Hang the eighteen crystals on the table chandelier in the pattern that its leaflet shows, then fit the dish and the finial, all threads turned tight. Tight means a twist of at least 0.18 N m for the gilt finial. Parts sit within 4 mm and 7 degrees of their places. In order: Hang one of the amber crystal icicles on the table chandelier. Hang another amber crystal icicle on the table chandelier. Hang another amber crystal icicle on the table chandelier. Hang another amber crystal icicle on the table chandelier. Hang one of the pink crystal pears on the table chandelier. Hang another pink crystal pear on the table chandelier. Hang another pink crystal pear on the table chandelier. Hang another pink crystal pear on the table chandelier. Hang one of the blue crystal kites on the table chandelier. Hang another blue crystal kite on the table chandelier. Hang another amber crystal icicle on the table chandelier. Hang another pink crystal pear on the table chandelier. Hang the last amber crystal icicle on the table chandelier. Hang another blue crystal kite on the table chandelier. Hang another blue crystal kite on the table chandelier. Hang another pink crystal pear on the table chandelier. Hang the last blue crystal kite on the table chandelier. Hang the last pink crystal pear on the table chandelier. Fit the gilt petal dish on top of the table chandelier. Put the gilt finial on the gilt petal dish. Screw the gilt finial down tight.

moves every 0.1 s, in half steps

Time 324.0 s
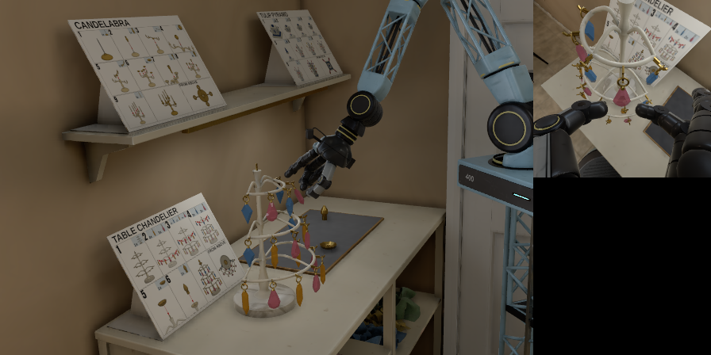C515 R521618653437577489481498598042t500466658i530619662m500531660r470616664e622469689

Ri500508493r500505496
Ri500503497
Ri500503497r500505496
Ri500503497r500505495
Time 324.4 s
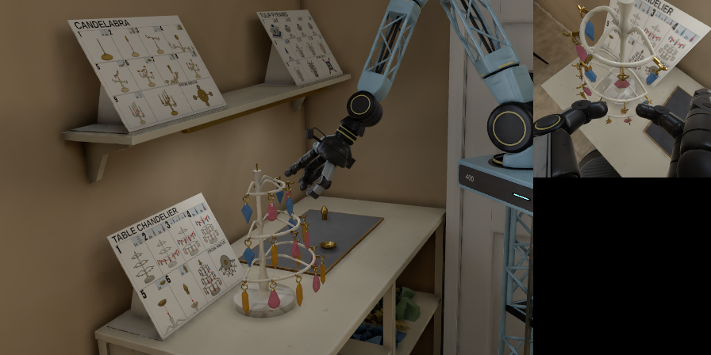C515 R521618653437577489481498598043t500466658i530619662m500531660r470621661e622469689

Ri500503497
Ri500503497r500504496
Ri500503497
hold
